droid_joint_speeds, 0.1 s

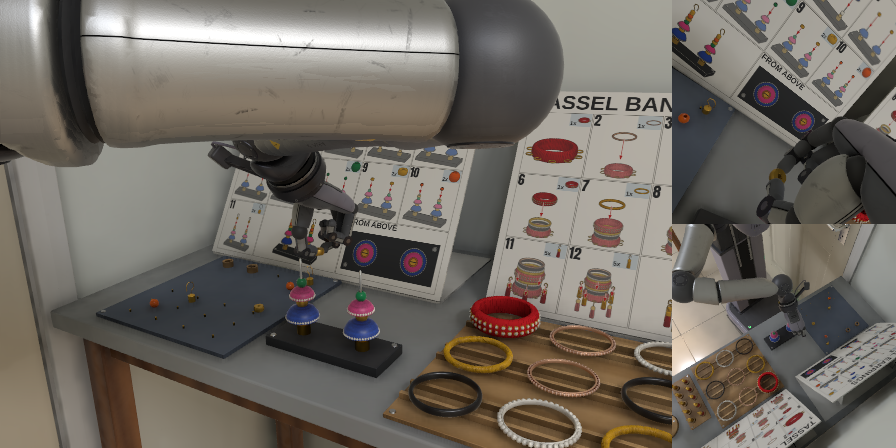R joints 85 57 80 120 43 73 -82, 500 -138 891, 5 13 -99, 93 -37 0, 3, tips 15 28 90, 15 49 91, 6 37 54, -8 35 49. Torso joints 769. Base. Camera -114 -461 1143, 86 42 -29, 43 -90 -3

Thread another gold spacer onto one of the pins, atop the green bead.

[0.16, 0.98, -0.07, 0.41, 0.23, -0.58, -0.91, 1.00, 0.000, 0.000, 0.000, 0.000, 0.000, 0.000, 0.000, 0.000, 0.000, 0.000, 0.000, 0.000, 0.000, 0.000, 0.000, 0.00]
